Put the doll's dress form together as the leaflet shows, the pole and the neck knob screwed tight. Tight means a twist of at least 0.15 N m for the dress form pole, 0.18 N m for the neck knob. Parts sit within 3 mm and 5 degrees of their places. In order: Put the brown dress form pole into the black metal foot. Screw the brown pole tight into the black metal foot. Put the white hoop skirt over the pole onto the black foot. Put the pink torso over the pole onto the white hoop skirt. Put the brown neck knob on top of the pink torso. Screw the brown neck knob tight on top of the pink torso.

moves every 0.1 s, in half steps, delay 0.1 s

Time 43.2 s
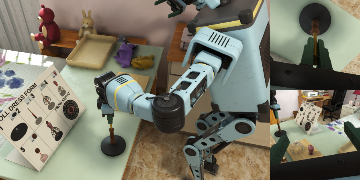C541 R536658607418507443443473578110e653677651 L473715451500600500491500400007e525645397

L500504500499608498500
L500506500499608498500
L500504500499608498500
L500504500499610498500
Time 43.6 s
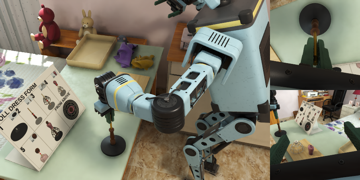C541 R536658607418507443443473578110e653677651 L473715451501600501422501438007e525645397

L500504500499610498500
L500504500499608498500
L499506498499608498500
L499506498499606498500
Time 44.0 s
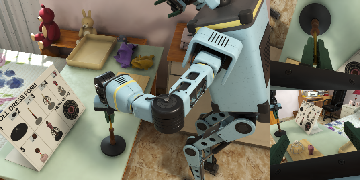C541 R536658607418507443443473578110e653677651 L473715451501600500401501515007e525646397

L500504500500608500500
L500504500500608500500
L499504498499608498500
L497504500500602497500
